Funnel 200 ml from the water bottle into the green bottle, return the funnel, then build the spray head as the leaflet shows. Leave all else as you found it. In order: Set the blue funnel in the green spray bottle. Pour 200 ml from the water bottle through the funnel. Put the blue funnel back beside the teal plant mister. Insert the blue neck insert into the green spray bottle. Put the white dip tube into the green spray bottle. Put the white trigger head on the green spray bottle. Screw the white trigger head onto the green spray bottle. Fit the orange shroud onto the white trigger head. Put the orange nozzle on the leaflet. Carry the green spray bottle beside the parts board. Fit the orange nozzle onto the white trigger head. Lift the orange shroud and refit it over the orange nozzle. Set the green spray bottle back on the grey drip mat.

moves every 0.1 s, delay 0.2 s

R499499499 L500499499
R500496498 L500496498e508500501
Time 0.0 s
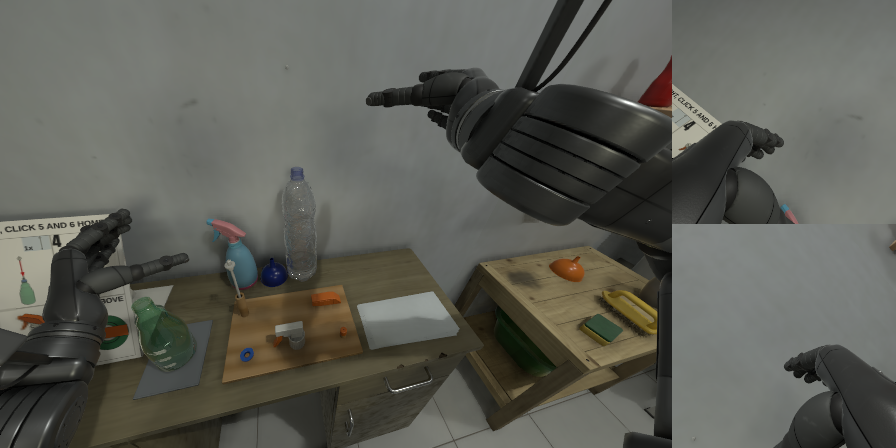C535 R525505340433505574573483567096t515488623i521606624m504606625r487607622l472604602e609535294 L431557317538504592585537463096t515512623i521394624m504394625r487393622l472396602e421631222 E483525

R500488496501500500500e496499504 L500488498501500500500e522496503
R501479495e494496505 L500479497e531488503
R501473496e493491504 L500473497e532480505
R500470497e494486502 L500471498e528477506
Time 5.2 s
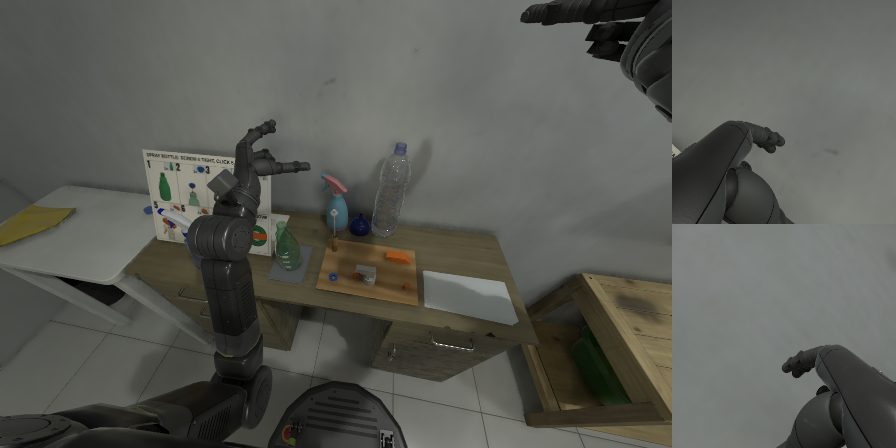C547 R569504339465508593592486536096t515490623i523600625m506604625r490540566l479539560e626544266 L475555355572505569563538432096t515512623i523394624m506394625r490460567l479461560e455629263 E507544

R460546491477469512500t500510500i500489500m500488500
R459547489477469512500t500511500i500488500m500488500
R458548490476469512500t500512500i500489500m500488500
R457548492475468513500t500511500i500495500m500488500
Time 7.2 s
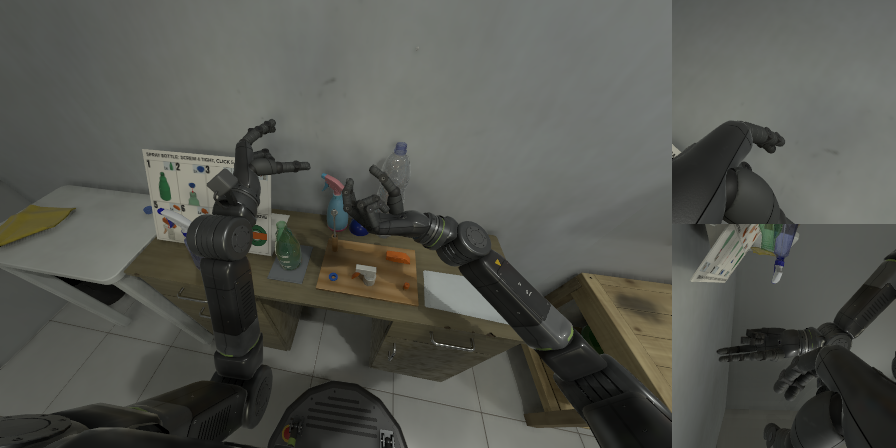C547 R513562337459429557409533476032t515524624i524571625m506570625r490540566l479539559e602611257 L475555355572504569563538432096t515512623i523394624m506394625r490460566l479460560e455629263 E507544

R501527528457511524500
R501530525456512523500
R501535522456512522500
R501538520456513521500
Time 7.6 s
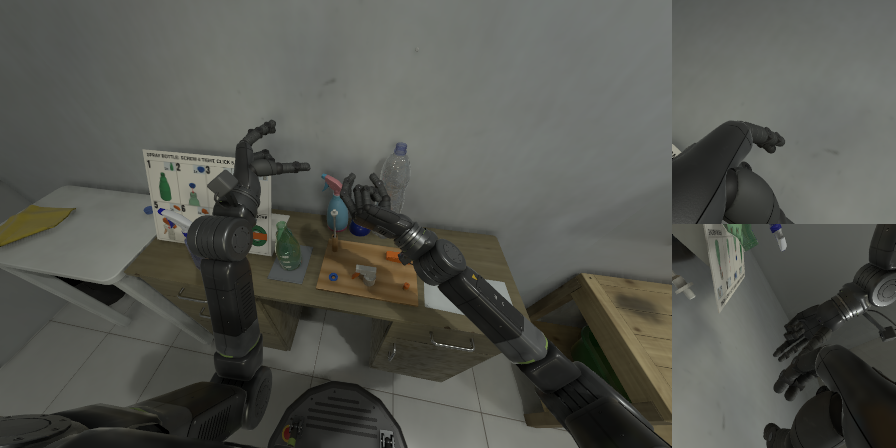C547 R515575350490468594402486485032t515524624i524571625m506570625r490540566l479539559e597614258 L475555355572505569563538432096t515512623i523394624m506394625r490460566l479460560e455629263 E507544

R502542519456513521500
R502544519456513521500
R503546521456513521500
R505546525458513519500
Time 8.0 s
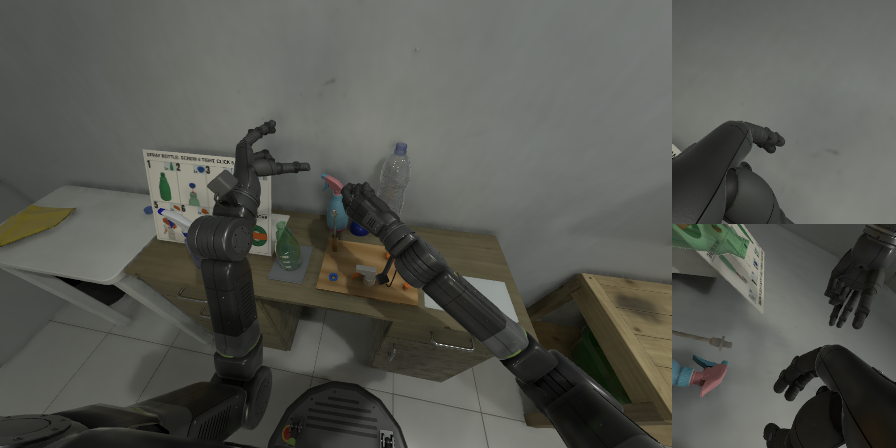C547 R517594359508529595412458520032t515524624i524571625m506570625r490540566l479539559e591615264 L475555355572505569563538432096t515512623i523394624m506394625r490460566l479460560e455629263 E507544

R506545532466510515500
R508541540478506510500
R508534542489503505500
R508526538497502502500
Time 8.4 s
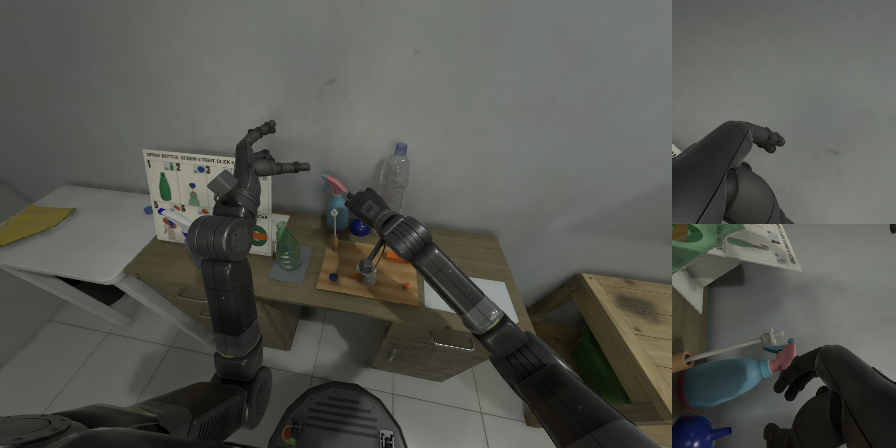C547 R518612367508572569427458553032t515524624i524571625m506570625r490540566l479539559e584613270 L475555355572505569563537432096t515512623i523394624m506394625r490460566l479460560e455629263 E507544

R506519530
R505514523
R502506514
R501501505
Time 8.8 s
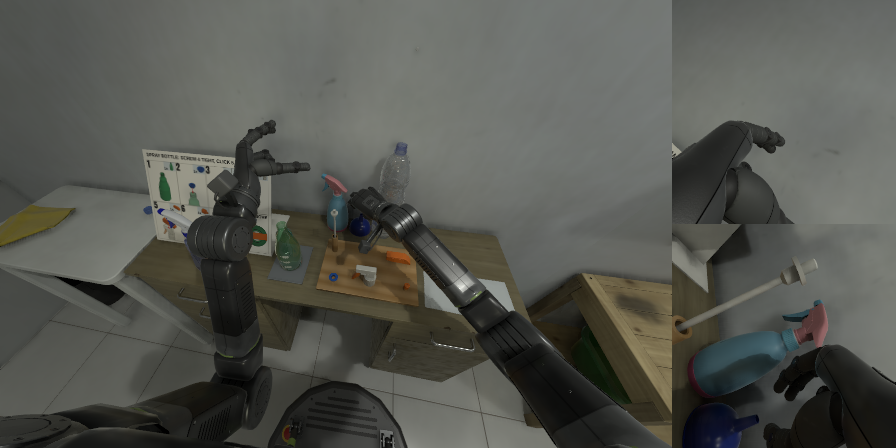C547 R521626384507580560431460561032t515524624i524571625m506570625r490540566l479539559e579609278 L475555355572505569563537432096t515512623i523394624m506394625r490460566l479460560e455629262 E507544

hold
hold
hold
hold
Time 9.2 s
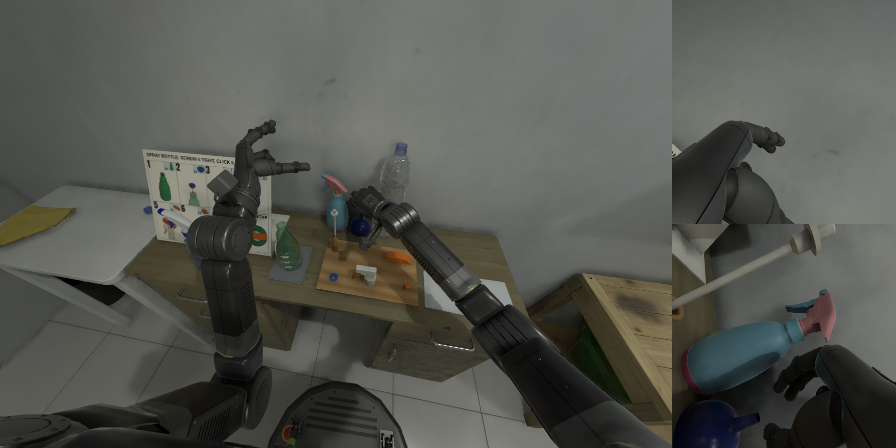C547 R522627386507579561431460560032t515524624i524571625m506570625r490540566l479539559e579608279 L475555355572505569563537432096t515512623i523394624m506394625r490460566l479460560e455629262 E507544

hold
R500498499
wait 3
R500505498m500499500
R499511496t501508498i500496499m500496498r500500499
R499516496t500501500i500498500m500498500r500500501
R499514497t500508499i500496499m500496499r500500499
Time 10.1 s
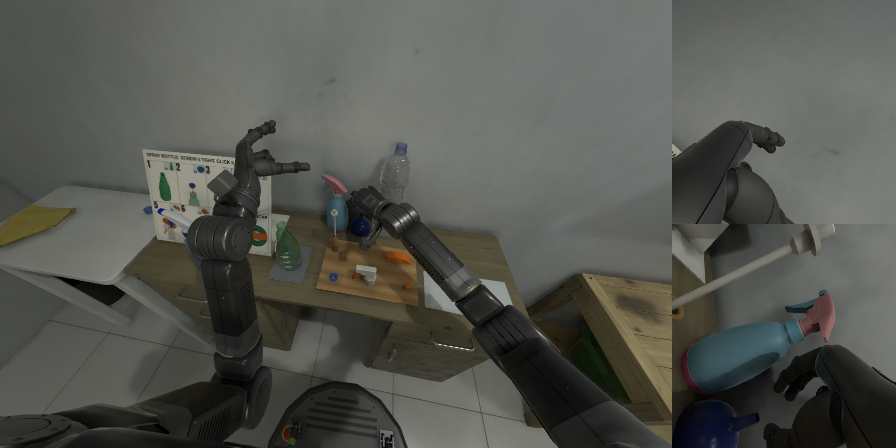C547 R522627386507579561431459560032t515524624i524571625m506570625r490540566l479539559e579608279 L475555355572505569563537432096t515512623i523394624m506394625r490460566l479460560e455629262 E507544

R499513498t501517495i499491498m500492497r500500497l500501498
R499510499t500501500i500499500m500499500r499500500l500501500
R499505499t499492502i500504501m500504502r500500501l500500501
Rr500500502
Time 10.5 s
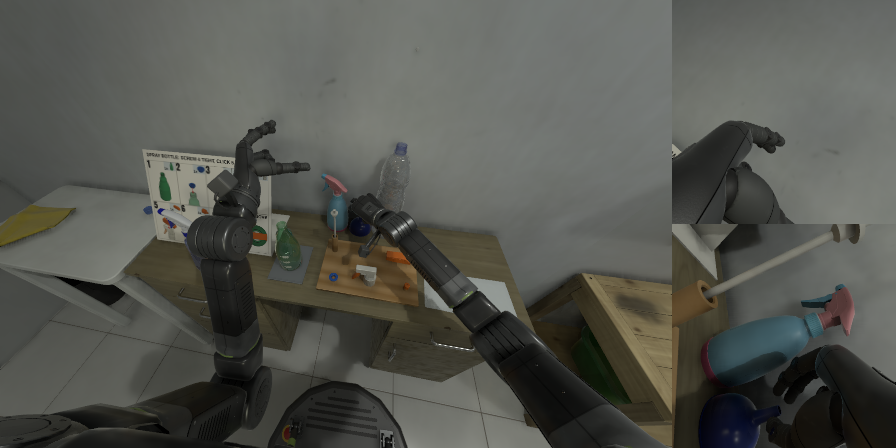C547 R521634385507579561431460560010t516537621i523563624m506563623r490540564l479539558e577611276 L475555355572505569563537432096t515512623i523394624m506394625r490460566l479460560e455629262 E507544

R500499499
hold
hold
Rt500506500i500496500m500495500
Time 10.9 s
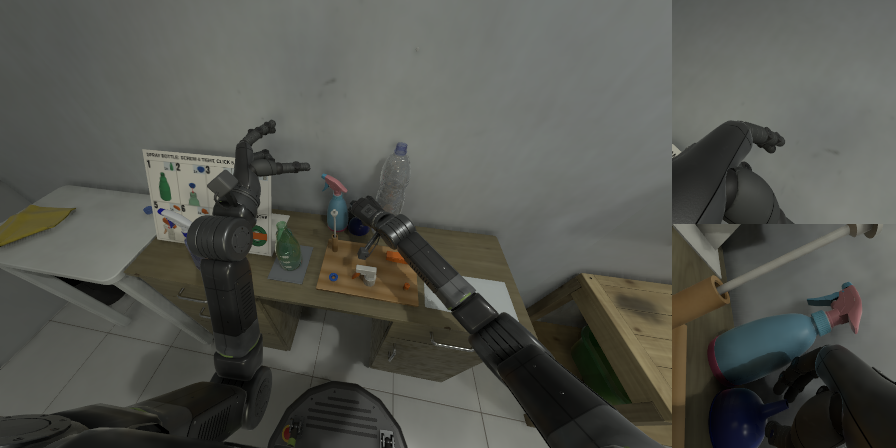C547 R521635385507579561431459560027t515526624i523569625m506568625r490540566l478539560e577611276 L475555355572505569563537432096t515512623i523394624m506394625r490460566l479460560e455629262 E507544

hold
Ri500496500m500495500
Rt500504500i500496500m500495500
Rt500504500i500496500m500495500
Ri500496500m500494500
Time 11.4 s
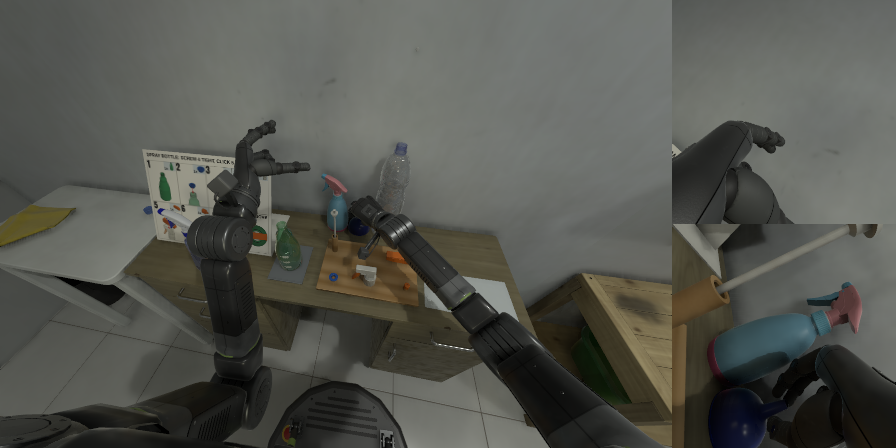C547 R521635385507579561431459560016t515532624i523564625m506562626r490540566l478539560e577611276 L475555355572505569563537432096t515512623i523394624m506394625r490460566l479460560e455629262 E507544

Rt500504500i500496500m500494500
Rt500504500i500496500m500494499
Rt500499500i500499500m500494499
Rt501504499i500499500m500498499
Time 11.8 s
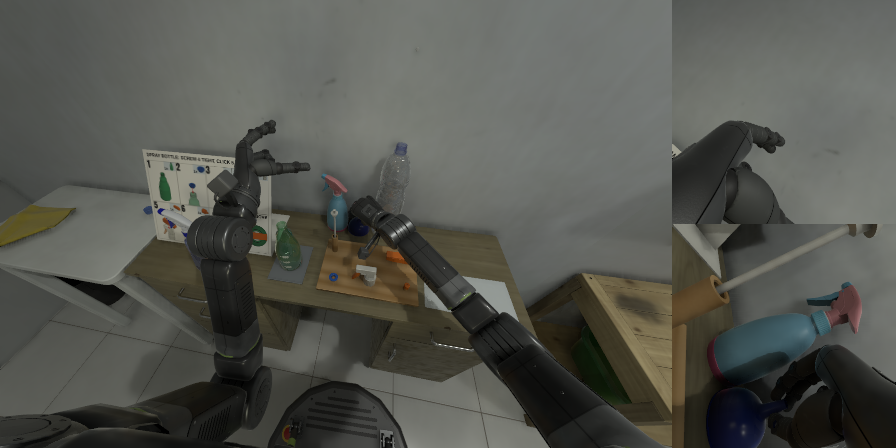C547 R521635385507579561431459560007t515535625i524560626m506556626r490540566l478539560e577611276 L475555355572505569563537432096t515512623i523394624m506394625r490460566l479460560e455629262 E507544

Rt501509497i499497498m500498498r500500498l501500498
Rt502513496i499495498m500498498r500500497
Ri499494498m500497498r500500497l501500497
Rt502507498r500500497
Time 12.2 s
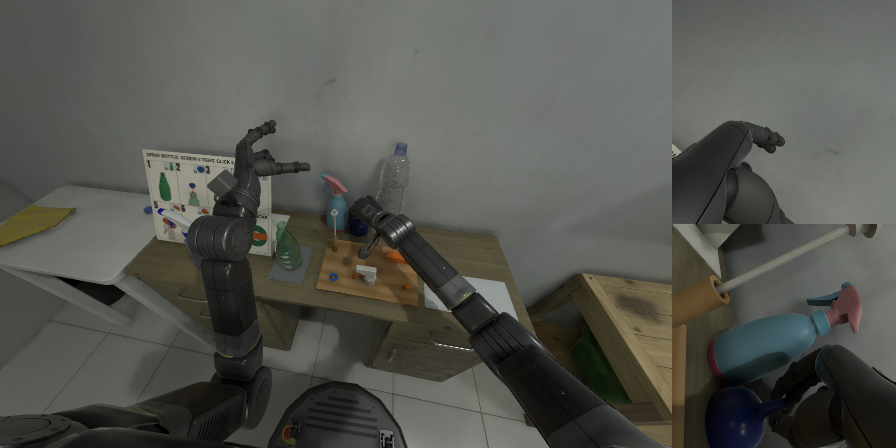C547 R521635385507579561431460560004t514538624i524560625m506553625r490540564l479539558e577611276 L475555355572505569563537432096t515512623i523394624m506394625r490460566l479460560e455629262 E507544

Rt501506498i499493498m500498499r500500497l501500497
Rm500499500r500500497
Rr500500497l500500498
R500496497t502507498r500501497l500500498 Lt500498501i500501501m500502500
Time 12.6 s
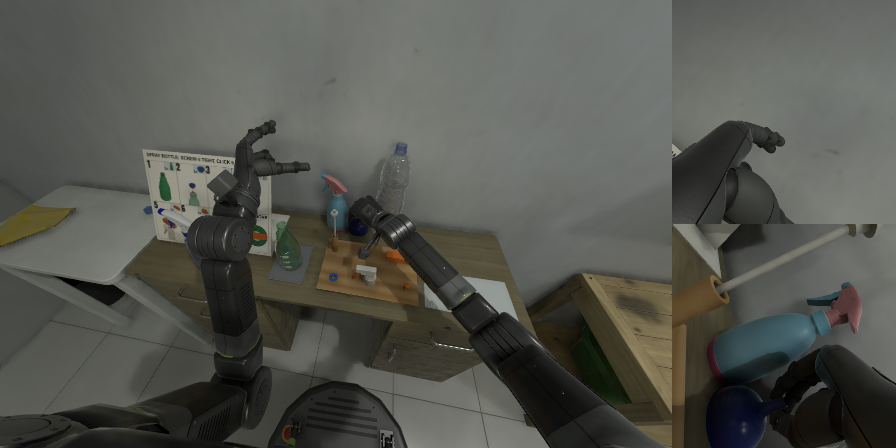C547 R521635385507579561431460560003t514538624i524560625m506553624r490540561l479539555e577611276 L475555355572505569563537432096t515512623i523394624m506394625r490460566l479460560e455629262 E507544

R499484488 Lt500495501i500504501l500500499
R498470477m500498499r500501498l500501498 Lt500499500i500501500l500501500
R497461462t502505499m500499500
R496460453500499499500t502504499m500501501r499502499l500501500
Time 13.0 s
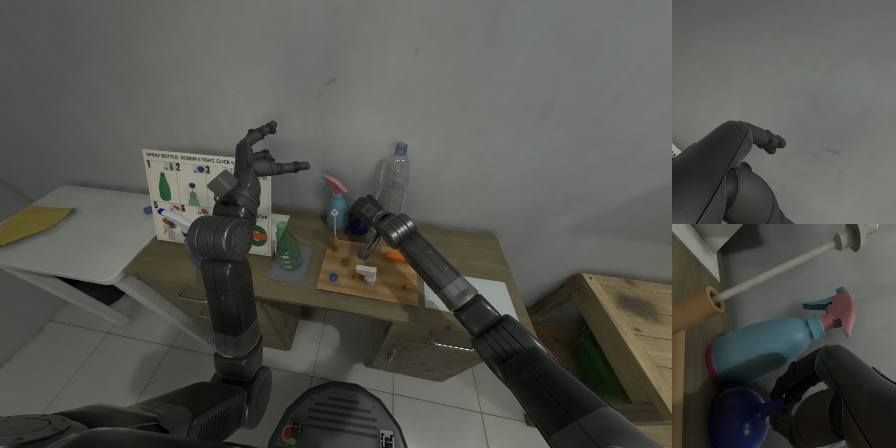C547 R521630381507579561431459560003t514538624i524560625m506553624r490541558l479539553e579612274 L475555355572505569563537432096t515509624i523400626m506396625r490460566l479461559e455629262 E507544

R494463455503498492500t502506498m500501500l500501500 Li501496499
R493466465508496484500t502508497m500500499
R491471476511495477500t502509497i498493498m500498499r500501499l500501499
R491475483512494474500t502510497i498492498
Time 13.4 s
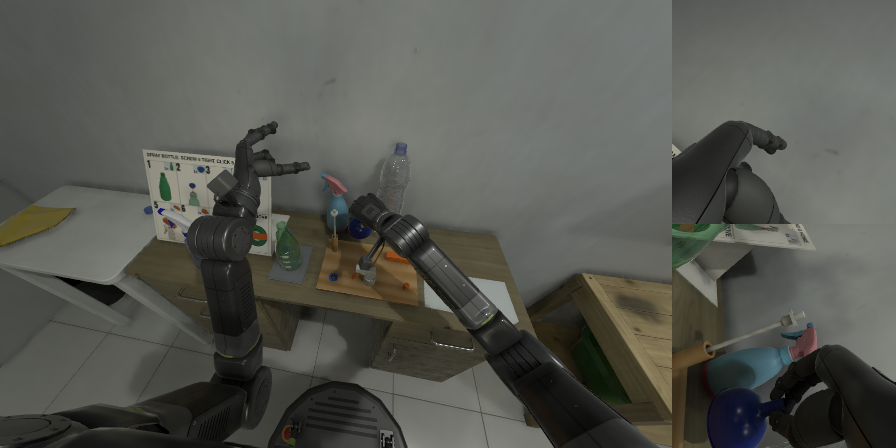C547 R519615364513575565425464556003t515538624i524559625m506553624r490542557l478541552e584614270 L475555355572504569563538432096t515511623i524397625m506396625r490460566l479461560e455629263 E507544

R491477486513494473500t503511497i498491497
R492477487514494472500t502507498i499493497m500500501
R493477487514494472500i499492497
R493478487513494473500
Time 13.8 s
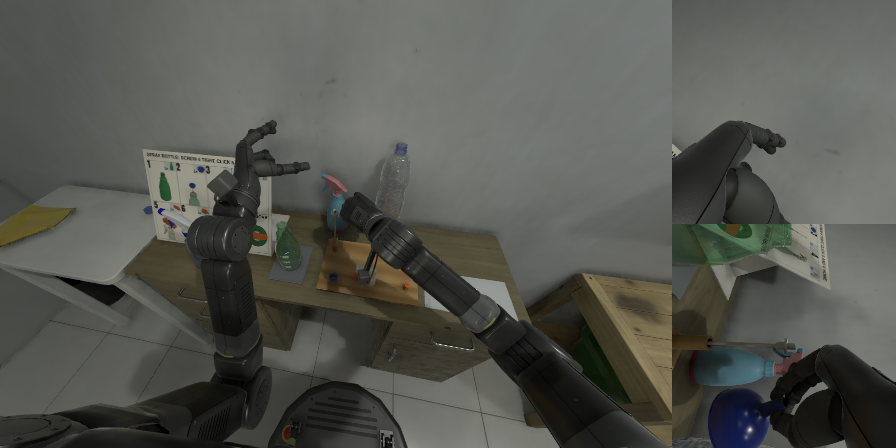C547 R516606359529556578413482546002t514538624i524559626m506552624r490543556l478541551e585611273 L475555355572505569563537432096t515511623i524396625m506396625r490460566l479461560e455629262 E507544

R492479488513493474500i499493498
R490480489515491475500t502504499i499495499m500501500
R487481491516488477500r500500501l501500501
R484483492517485479500i498494498r500499502
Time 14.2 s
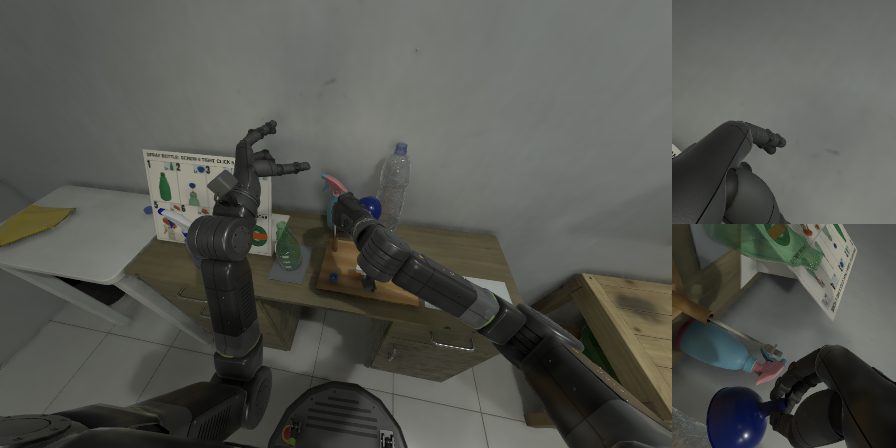C547 R513595354537522590407512535003t514538624i524559626m506553625r490543556l478541551e586604279 L475555355572504569563537432096t515511623i524396625m506396625r490460566l479461560e455629263 E507544

R481485495517482482500l501499502
R479488497517480485500t502505498 L500499501499501500500
R476490500516478487500t502507498 L497502507494506500500e470497516
R475492501516477488500t503509497i499494498m500499499r500501499l500501499 L493505512488512500500e439491528
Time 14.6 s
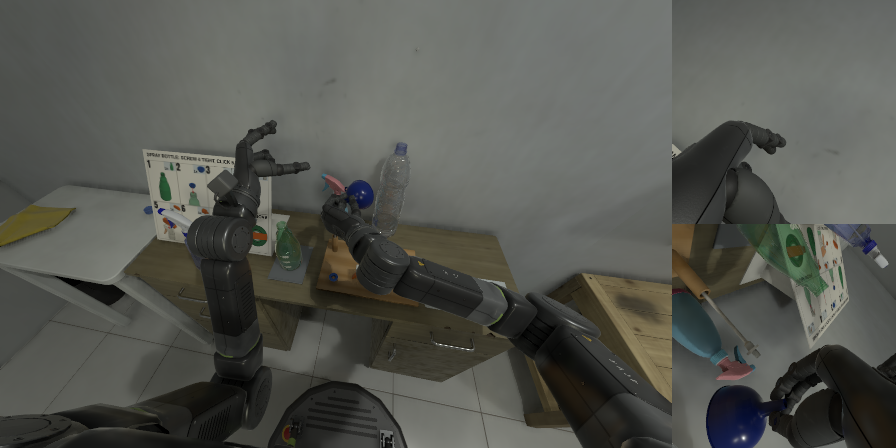C547 R505588353516492598406531518004t515537624i523559625m506553625r490542558l479541553e591598281 L476555356572505569563537432096t515511623i524396625m506396625r490460566l479461560e455629263 E507544

R475494502517477488500t502510497i499493498m500498499r500501498 L488507509483517500500e424483531
R476496502517477487500t502511496i499492497l500501498 L486507503480520500500e432477527
R477498500518479485500t502512496i499491497m500498499 L487508501478522501500
R480499499518481484500t503511496 L489508504478522501500
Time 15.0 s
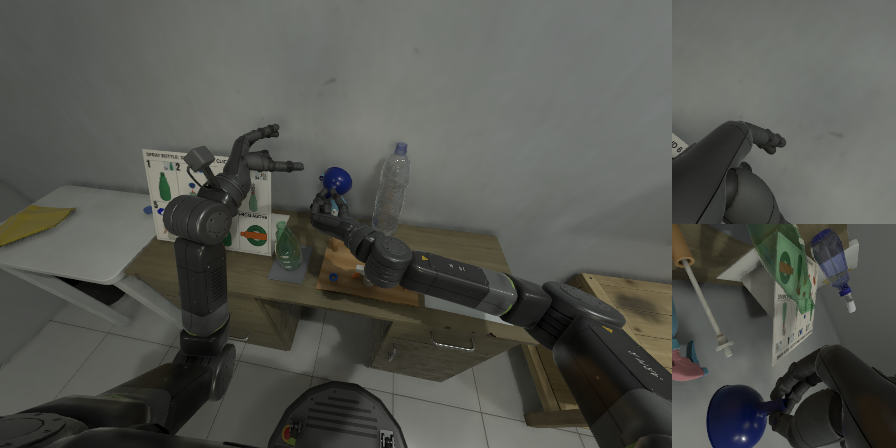C547 R493585353481469593411546497003t515538624i524559626m506552625r490543557l478542552e596591283 L473559358585517550546520414096t515511623i524396625m506396625r490460566l479461560e430623274 E507544

R482502497519483482500t503509497m500499500 L490509507478522501500
R483503497520485481500t503510497i498490497 L490509509479522501500
R484505496520486481500t503509498i498491497 L489509509479521501500
R485505496520487481500t503510497i497490497 L490509508479521500500
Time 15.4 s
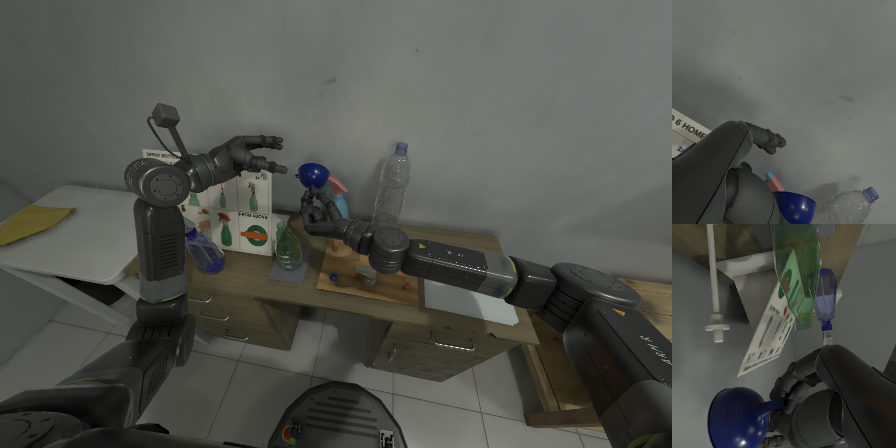C547 R485585352454456577424565492002t515539624i524559626m506552625r490543556l478542551e597585287 L469563359594528519521495402096t515511623i524396625m506396625r490460566l479461560e418615281 E507544

R486505495520488480500t504511496i497490496 L491509507479521500500
R486505495520489481500i498490496 L492509507480521501500
R488504496518490483500 L493508507482519501500
R489503496516492485500 L494507506484516501500
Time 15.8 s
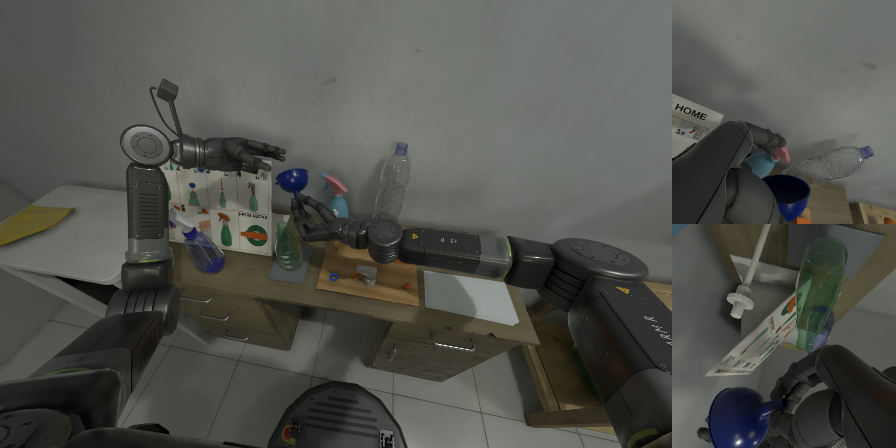C547 R477588349427454551448585504002t515539624i524559626m506552625r490543556l478542551e594573293 L464568362594527478489463408096t515511623i524396625m506396625r490460566l479461560e411601293 E507544

R491502496512493488500 L496506504488512501500
R494501497509495491500t503507498i498492497m500502500r500501499 L498504502491509501500
R497500498505497495500t503504499i498494498r499500500 L499502500495505501500
Rr500500501l500499501
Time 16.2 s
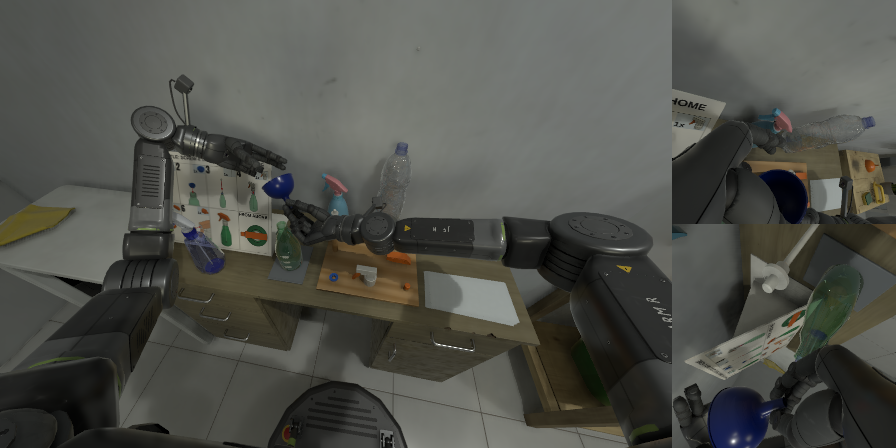C547 R472589347415460535463591516002t515539624i524559625m506552625r490543556l478542551e591565297 L462570363587522456472447420096t515511623i524396625m506396625r490460566l479461560e413592300 E507544

Rt502504499i499495498m500498499r500499502 L501499499500500500500
Rl501499502
hold
hold
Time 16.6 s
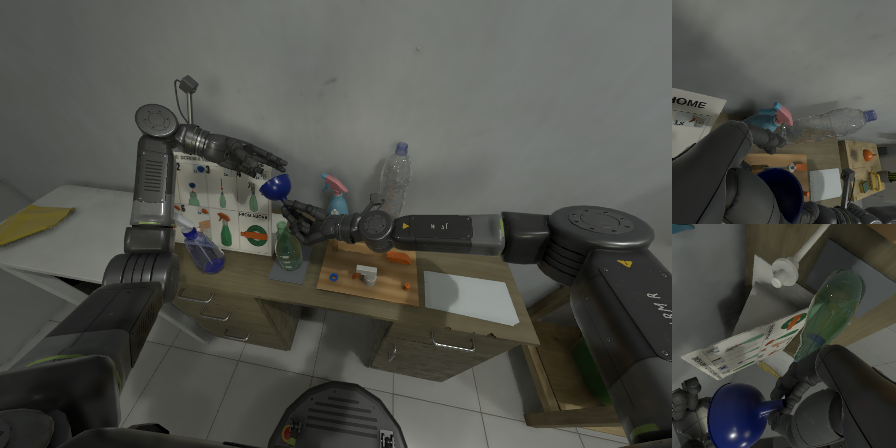C547 R472590347414460533464592517004t516537624i524559625m506552624r490542558l478541552e590564297 L461571363586521454471445421096t515511623i524396625m506396625r490460566l479461560e413591300 E507544

hold
R501498498 L502498498
hold
hold
R502499499 L501498499
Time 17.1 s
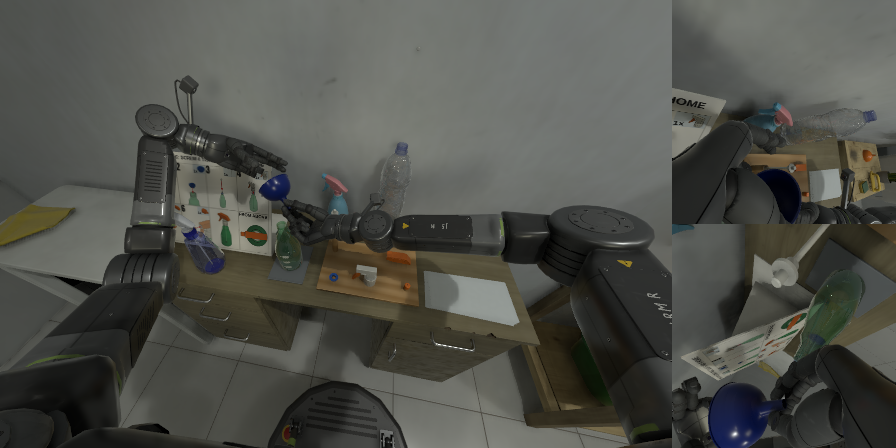C547 R472589347414460533464592517003t516537624i524559625m506551624r490542558l479541553e590563297 L462571363586521454471445421096t515511623i524396625m506396625r490460566l479461560e413591300 E507544

hold
hold
L497503500498497496500
L492507501496494491500
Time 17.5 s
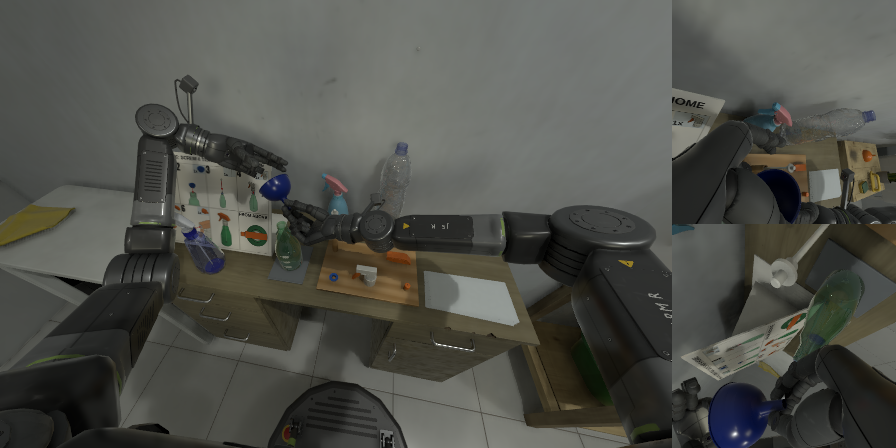C547 R472589347414460533464592517003t516537624i524559625m506551624r490542558l479541553e590564297 L462570363586521454471445421096t515511623i524396625m506396625r490460566l479461560e413591300 E507544

L490510501495493488500
L491509500495494488500
L493507500496495491500
Rt500505498i499495499r500500501 L495505500497496493500
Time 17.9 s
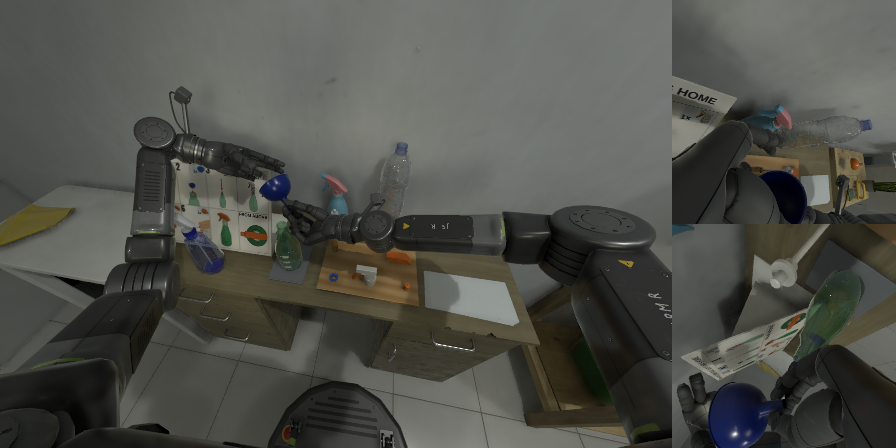C547 R472589347414460533464592517003t516537624i524559625m506551624r490542558l479541553e590564297 L459573364591508460470445422096t515511623i524396625m506396625r490460566l479461560e413597296 E507544

L497502500498497496500
hold
L501499499
hold
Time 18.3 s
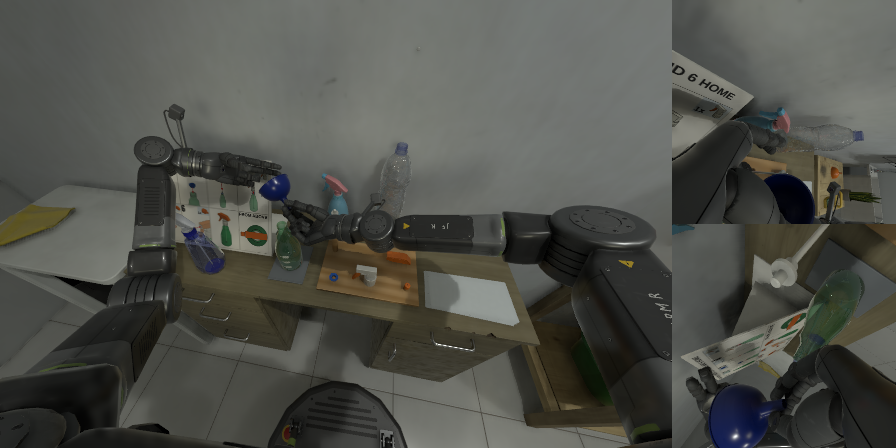C547 R472589347414460533464592517003t515537624i524559625m506551624r490542559l479541553e590564297 L456575365593498464469444423096t515511623i524396625m506396625r490460566l479461560e413600294 E507544

hold
hold
hold
L502498498
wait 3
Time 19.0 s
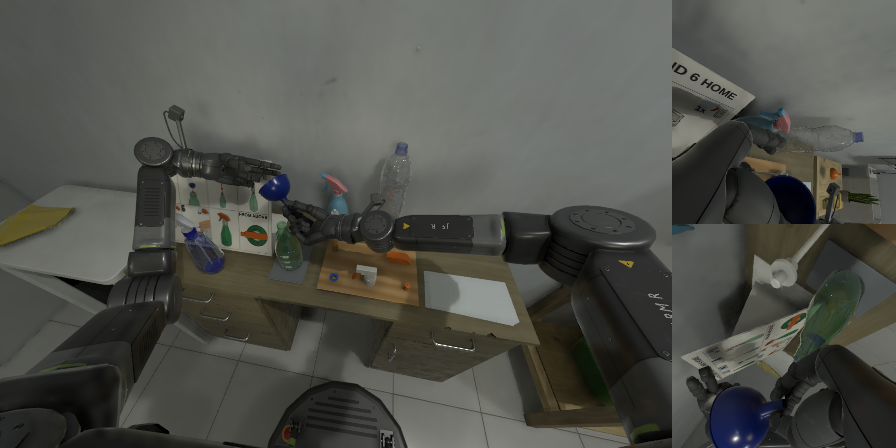C547 R472589347414460533464592517003t515537624i524559625m506551624r490542559l479541553e590564297 L457575365593498464469444423096t515511623i524396625m506396625r490460566l479461560e413600294 E507544

L506503492501500500500t500491501i500505500m500505500
L512508486503499501500
L515511482503498501500t500492501i500505500m500505500e499518482
L514510483503498501500t500494500i500505500m500505500
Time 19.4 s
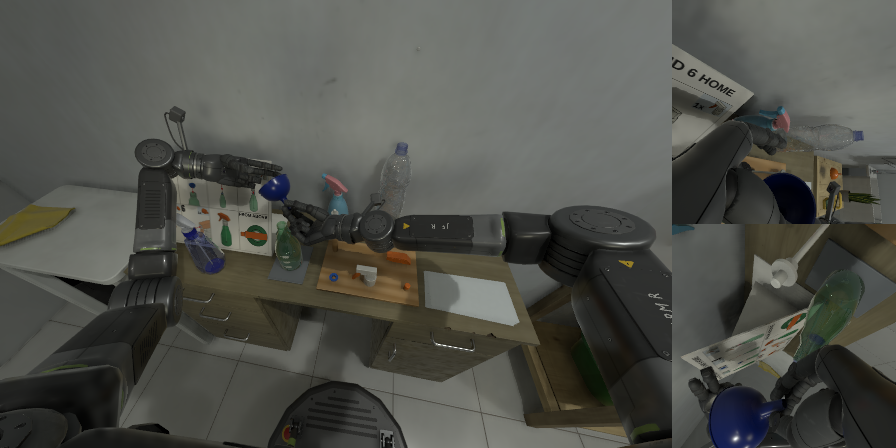C547 R472589347414460533464592517003t515537624i524559625m506551624r490542559l479541553e590564297 L458576363593499464470445422091t515506624i524400626m506399625r490460566l479461560e413601293 E507544

L511509485502499501500t500494500i500506500m500505500
L509506489502499501500t500495500i500505500m500505500
L506503493t500494500i500505500m500505500
Lt500495500i500505500m500505500
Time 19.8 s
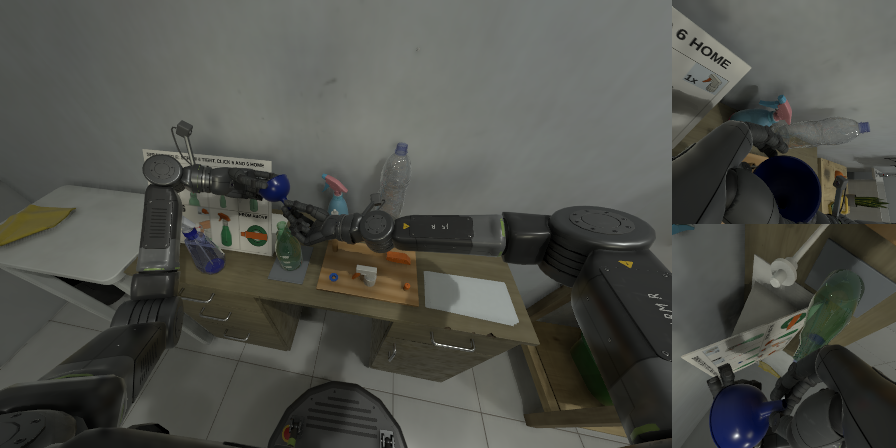C547 R472590347414460533464592517003t515537624i524559625m506551624r490542559l479541553e590564297 L463581357594502467473448419075t515497624i524408625m506406625r490460566l479461560e413609285 E507544

Rt502507499 Lt499500500i500505500m500505500
Rt502508498m500499500r500500499 Lt499501500i500505500m500505500
Rt502509497i499494498r500500498l500501499 Li500505500m500505500
Rt502510497m499498499r500501498 Li500505500m501500500
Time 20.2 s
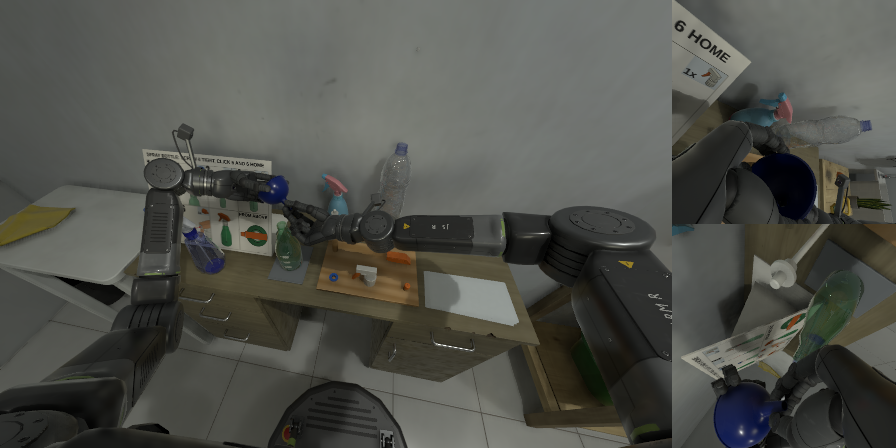C547 R472590347414460533464592517003t514536624i523559625m506551624r490542559l479541553e590564297 L464581356594502467473448419068t515495624i524413625m506411625r490460566l479461560e413610284 E507544

Rt503511497i499493498r500501498l500501498 Lt500495500i500501500m500501500
Rt503512496i499492497m500498498 Lt501490500i500501500m500503499r500499498l500499498
Rm500498499 Lt501486500i499504500m500506499r500500497l501500497
Lt501488500r500500497l501499497
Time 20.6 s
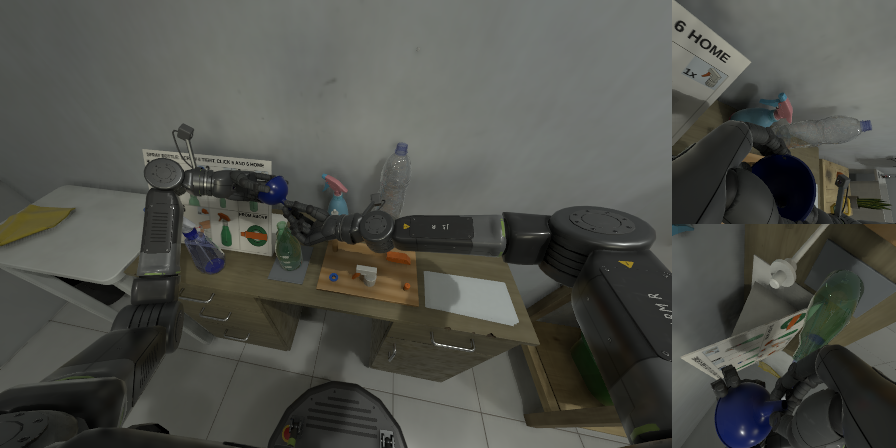C547 R472590347414460533464592517001t514537624i524559625m506549623r490543557l478542551e590564297 L464581356594502467473448419066t515494624i524415625m506412625r490460566l479461559e413610284 E507544

Lt501487500i499507500m500507500r500500497l501499497
Lr500500497
Lr500500497l500500498
Lt500489500r500500497l500500498
Rt502508498i499494498
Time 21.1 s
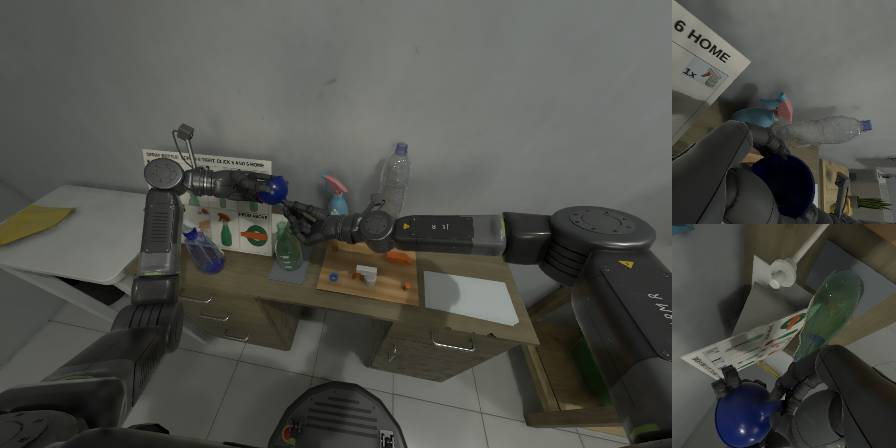C547 R472590347414460533464592517000t514538624i524558625m506548622r490543556l478542551e590564297 L464581356594502467473448419063t515492624i524416625m506413625r490460562l479460556e413610284 E507544

Rt501503499i499498499 Lr500499497l500499498
Rt500499500i500501500m500501500
Rt500499500i500501500m500502500
Rt500498500i500502500m500503500 Lr499499498l500499498
Rt500498500i500502500m500503500
Rt501494500i500506500m500508501r500499501l500499501
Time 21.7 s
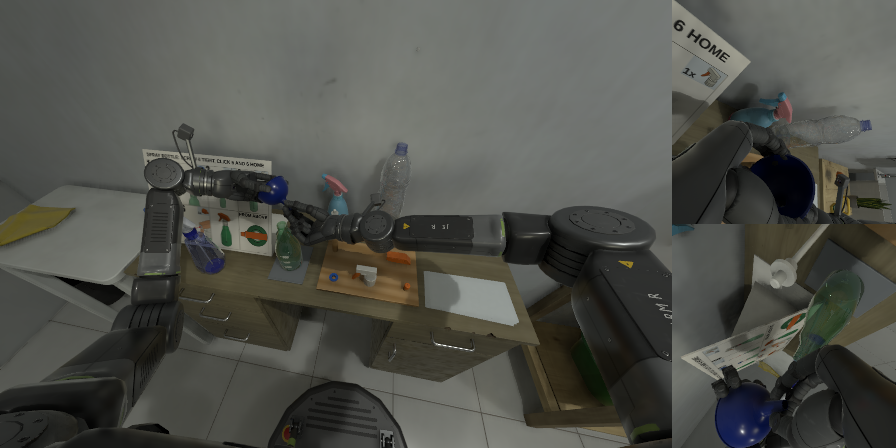C547 R472590347414460533464592517004t514536624i524560625m506549622r490543556l478542551e590564297 L464581356594502467473448419063t515493625i523416625m506413625r490459557l479459552e413610284 E507544

Rt501489500i500511500m500516502r500498504
Rt501486500i500514500m500520502r500499504l500498505
Ri500509500m500515502r500499503l500499504
Ri500503500m501508501r500499506
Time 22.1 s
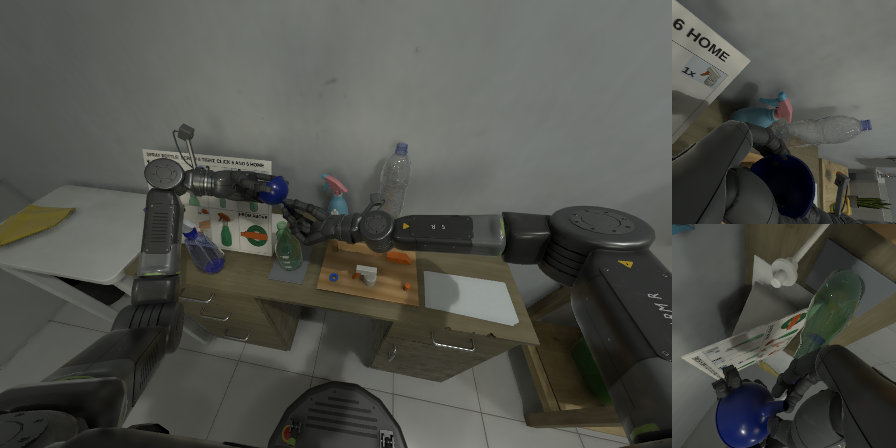C547 R472589347414460533464592517023t515527624i524569625m506562624r490541559l478541552e590564297 L464581356594502467473448419063t515493625i523416625m506413625r490458556l478458551e413610284 E507544

Rl501500502
Rm500502500
Rm500501500l500500502
Rl500500502
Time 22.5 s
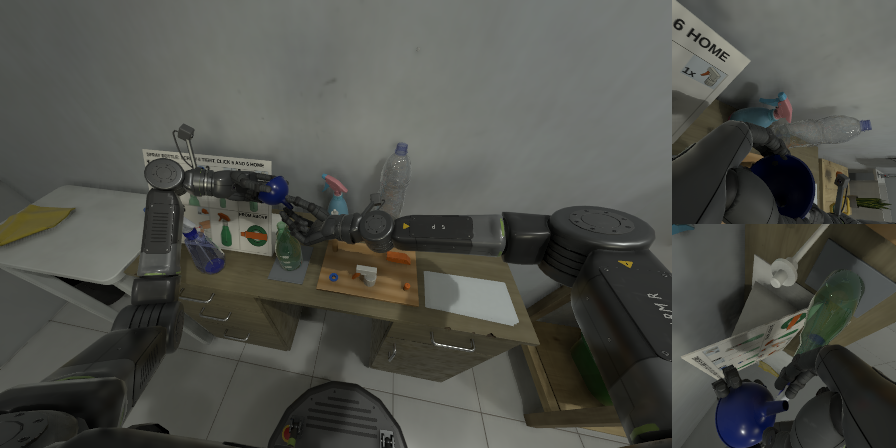C547 R472590347414460533464592517039t515520624i524575625m507573625r490540565l478540557e590564297 L464581356594502467473448419063t515493625i523416625m506413625r490458556l478458551e413610284 E507544

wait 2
Rl500500501
R502500497
R510508487498499501500
R518516476492498502500
R515510469478495506500
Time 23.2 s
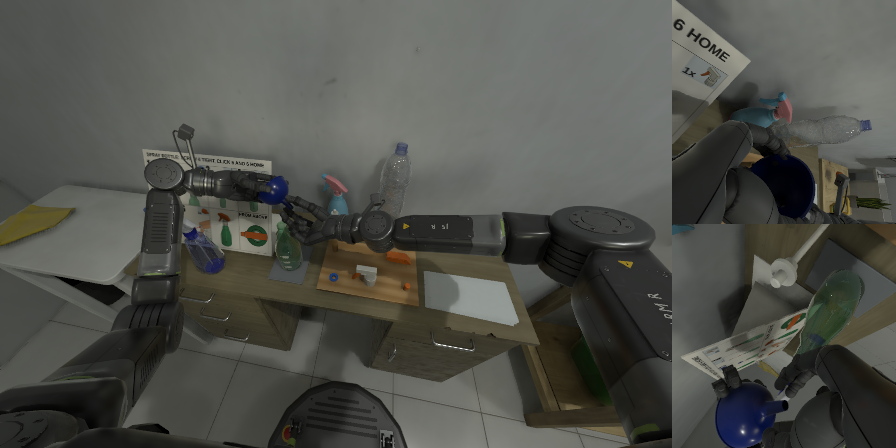C547 R473590347414460533464592517040t515519624i524575625m506574625r490540566l478540559e592565296 L464581356594502467473448419063t515493625i523416625m506413625r490458556l478458551e413610284 E507544

R505498468464492509500 L502498498501501501500
R496489469457490511500 L501499497507503505500
R492485471454489512500 L500500495513505509500
R492484473454489512500 L501500493518506513500
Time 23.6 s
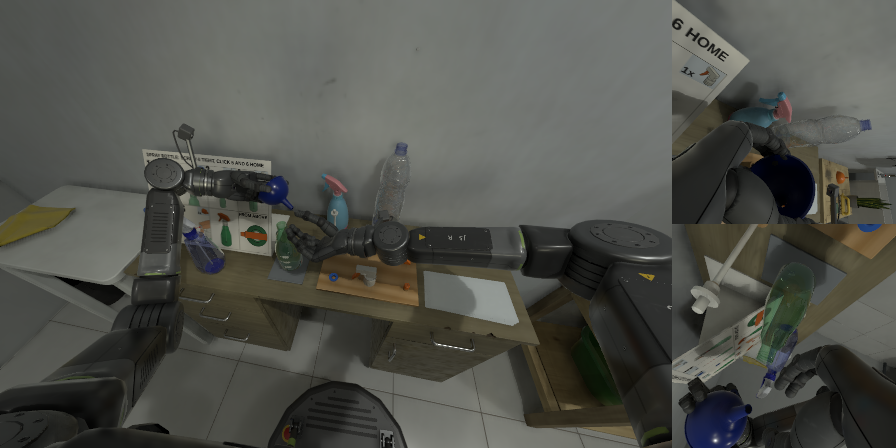C547 R477594337415464539457590489040t515519624i524575625m506574625r490540566l478540559e597566293 L464581356594502467473448419063t515493625i523416625m506413625r490458556l478458551e413610285 E507544

R493483474454489512500 L502499492521507516500
R494483476454489513500 L503498491523508517500
R495483479455489514500 L503499490523508517500
R497482486456490517500e494521499 L503500490522508517500
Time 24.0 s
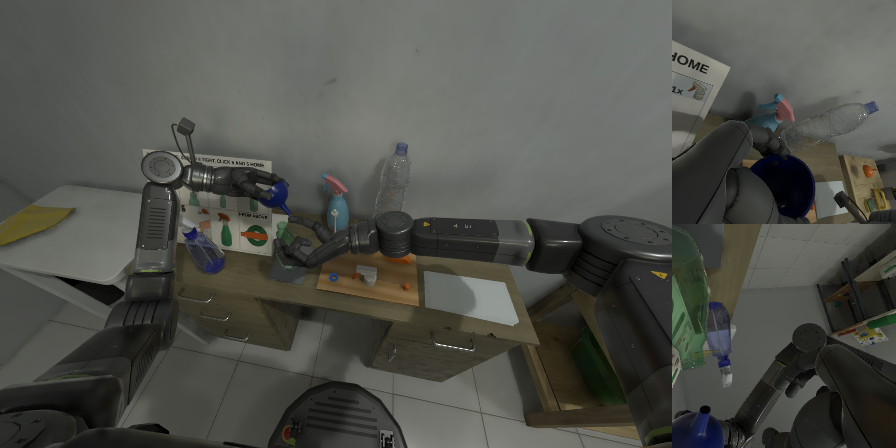C547 R474588325413480545451549428040t515519624i524575625m506574625r490540566l478540559e598566293 L464583354588530462473466410063t515493625i523416625m506413625r490458556l478458551e409606286 E507544

R500480493457491520500 L502499490522508516500
R504478503458492523500 L502499491519507514500
R507477509459494526500 L503499492516506512500
R509476515460496528500 L503500493513505510500
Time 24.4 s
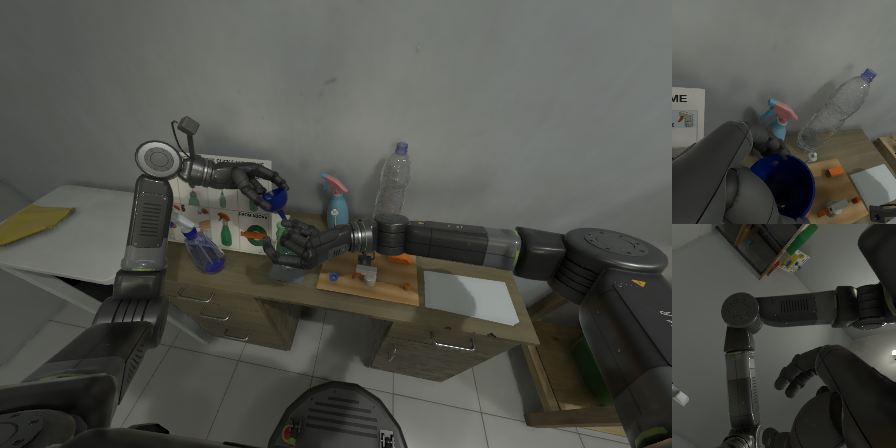C547 R473580320411486543459485410040t515519624i524575625m506574625r490540566l478540559e595575292 L464584350573560468468488406063t515493625i523416625m506413625r490458556l478458551e406604285 E507544

R510476518461497528500e486540487 L502499495510504507500
R510476519461497529500e484538486 L501499497506502504500
R511479519461498529500e483539483 L501499498
R517487520462500532500e481545477
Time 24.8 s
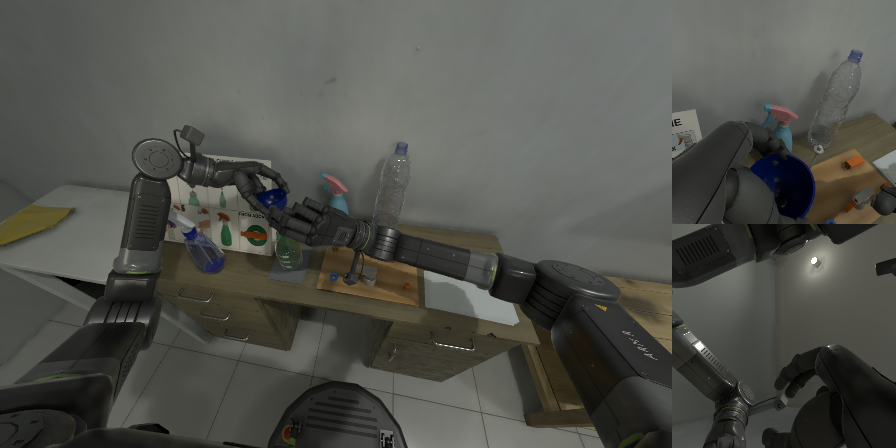C547 R476571327414479547482427434040t515519624i524575625m506574625r490540566l478540559e590591287 L464585349563573474463500407063t515493625i523416625m506413625r490458556l478458551e404603285 E507544

R524496521465502533500
R531511523468506535500
R538522524471510537500
R542533523476513536500
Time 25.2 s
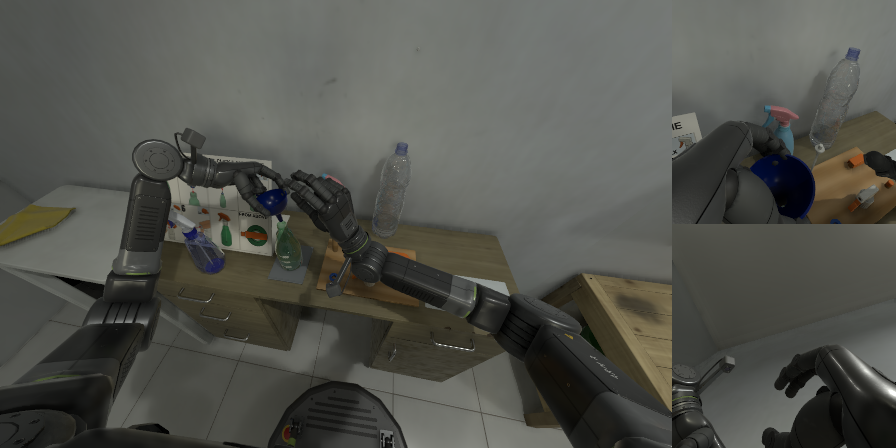C547 R484566336425471560521404480040t515519624i524575625m506574625r490540566l478540559e582609276 L464585348562574475463500407063t515493625i523416625m506413625r490458556l478458551e404604285 E507544

R543537522479514534500
R542539521481515532500e468523474
R542538521481515531500
R542538522481515531500
